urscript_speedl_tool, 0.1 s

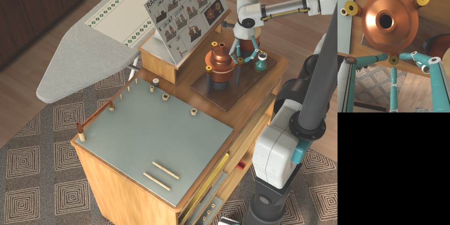R 241 1419 1279, 0 100 0, 76 0 65, 32, tips 0 -22 200, 20 11 199, -19 12 199. Base. Camera 1615, -3 81 58, 100 4 0

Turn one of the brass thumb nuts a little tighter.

speedl(in_tool([0.080, 0.061, -0.147, 0.01, 0.01, -0.25]), a=5)
rq_move(207)
set_thumb([0.000, 0.000, 0.000])
set_index([0.000, 0.000, 0.000])
set_middle([0.000, 0.000, 0.000])
set_base([0.000, 0.000, 0.00])
